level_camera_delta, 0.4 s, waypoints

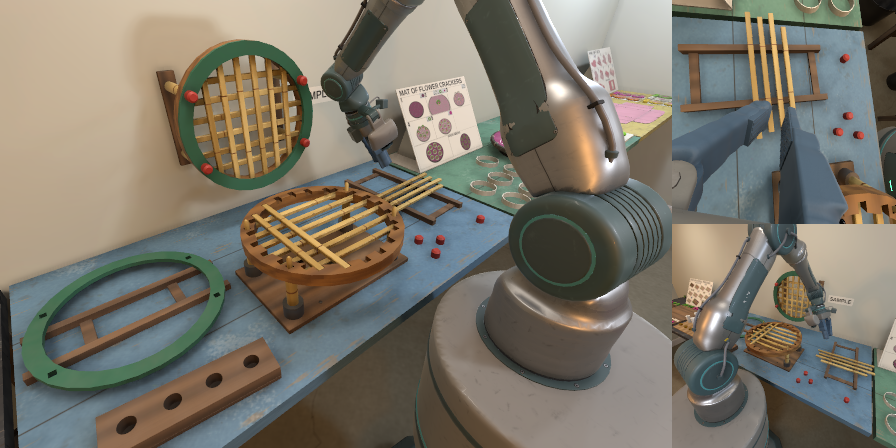R 131 359 875, 47 87 16, 36 -2 -93, 18. Base. Camera 516, 0 54 84, 100 0 0

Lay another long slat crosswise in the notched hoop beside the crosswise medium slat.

R567568601501459501500 B500500500
